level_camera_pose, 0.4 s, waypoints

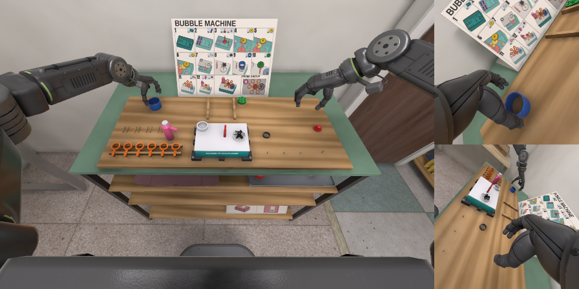R 287 363 411, 0 100 0, -93 0 36, 44, tips 12 11 104, 20 68 105, 6 68 106, -8 34 55, -18 33 50. L -262 449 556, 1 100 -1, -35 0 -93, 72, tips 13 3 104, 20 -82 106, 5 -82 105, -9 -34 55, -18 -32 50. Base. Head 0 54. Camera 523, 0 82 58, 100 0 0
R572591353500600500407500536044t500500500i500500500m500500500r500500500l500500500 L434612389501600499465500407072t500500500i500500500m500500500r500500500l500500500 B500500500 E500500

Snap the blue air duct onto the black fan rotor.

R572591353500600500406500535043t501501500r500500499l500500499 L433613390500600500464500407072m499500500l501500499 B500500501
